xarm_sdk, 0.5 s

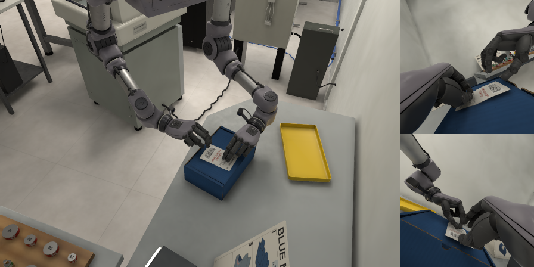R 304 -75 918, 63 38 -68, 65 22 73, 24, tips 15 27 125, 22 66 126, 5 66 125, -11 40 66, -27 38 59. L 380 -33 892, 5 -71 -70, -39 64 -67, 0, tips 16 -47 123, 21 -58 126, 5 -54 126, -12 -41 60, -27 -38 55. Base. Camera 868 -522 1695, -56 43 -71, 60 80 1
right.set_servo_cartesian([303.9, -75.0, 917.9, 133.1, -6.3, 114.9])
right.set_gripper_position(213)
right.move_thumb(15.5, 27.1, 124.9)
right.move_index(22.2, 66.2, 125.5)
right.move_middle(5.0, 66.2, 125.2)
right.move_ring(-11.3, 40.4, 66.4)
right.move_little(-27.1, 37.7, 59.5)
left.set_servo_cartesian([380.0, -33.4, 892.1, -136.6, -13.9, -161.4])
left.set_gripper_position(0)
left.move_thumb(16.2, -46.8, 122.8)
left.move_index(21.4, -58.1, 126.0)
left.move_middle(5.0, -54.0, 126.0)
left.move_ring(-11.5, -40.9, 60.5)
left.move_little(-27.3, -38.4, 54.6)
base.move(0.0, 0.0, 0.0)

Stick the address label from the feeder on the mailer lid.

right.set_servo_cartesian([308.0, -76.0, 918.7, 134.5, -6.1, 121.3])
right.set_gripper_position(119)
right.move_thumb(15.4, 34.1, 124.9)
right.move_index(21.2, 60.2, 125.5)
right.move_middle(5.0, 61.2, 125.2)
right.move_little(-27.2, 38.1, 59.2)
left.set_servo_cartesian([379.2, -33.5, 888.0, -137.0, -14.2, -161.3])
left.set_gripper_position(1)
left.move_thumb(15.9, -46.5, 123.7)
left.move_index(21.7, -57.1, 125.2)
left.move_middle(5.0, -51.7, 125.6)
left.move_little(-27.1, -38.6, 54.6)
base.move(0.1, 0.0, 0.0)
